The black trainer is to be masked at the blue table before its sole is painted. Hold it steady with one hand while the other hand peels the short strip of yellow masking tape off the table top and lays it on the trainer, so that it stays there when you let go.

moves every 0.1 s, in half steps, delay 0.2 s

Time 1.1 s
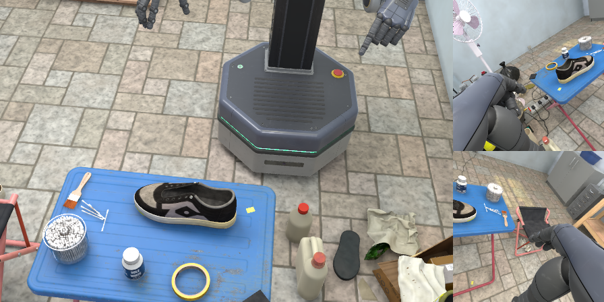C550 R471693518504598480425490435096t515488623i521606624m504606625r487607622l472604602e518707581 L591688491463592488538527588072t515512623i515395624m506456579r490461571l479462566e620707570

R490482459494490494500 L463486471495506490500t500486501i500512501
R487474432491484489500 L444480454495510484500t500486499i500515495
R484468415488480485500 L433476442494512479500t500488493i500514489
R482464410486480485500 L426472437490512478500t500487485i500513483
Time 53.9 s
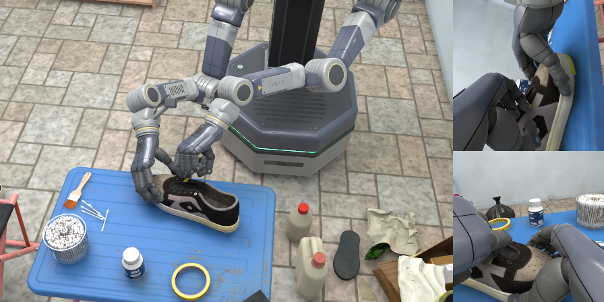C550 R474756433556567451452477415074t516501624i521591625m504590625r488588621l473588609e495770534 L490749434506579439588524541006t517469606i518440605m506457574r490460566l478461560e576732512

Li498494504
Li499494503
hold
hold
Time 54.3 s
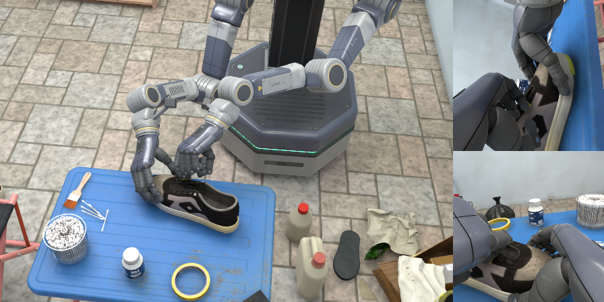C550 R474756433556567451452477415074t516502624i521591625m504591625r488589621l473588609e495770534 L490749434506579439588524541007t517469606i518437607m506457574r490460566l478461560e576732512

hold
hold
L501496503
L501492504i499497502
L496488505
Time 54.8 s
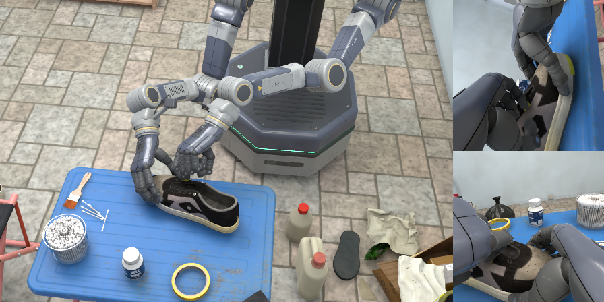C550 R474756433556567451452478415074t516502624i521591625m504591625r488589621l473588609e495770534 L490749434506579439588524541008t517469606i518435608m506457574r490460566l478461560e576732512

L492486504i499500501
L495488503i500503499
Li501504498
hold
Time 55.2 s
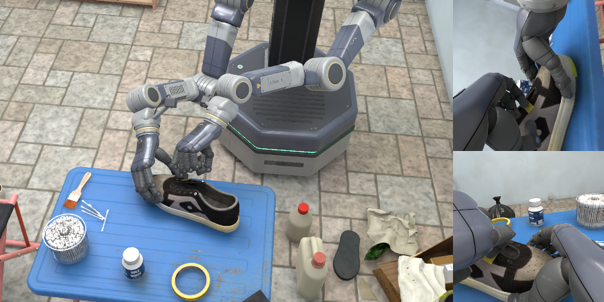C550 R474756433556567451452477415074t516502624i521591625m504591625r488589621l473588609e495770534 L489747434507579440588524541010t517469606i517433610m506457574r490460566l478461560e575730513

hold
Rt499514500i500492501r499497500 L501504498
L502510494
L502510494
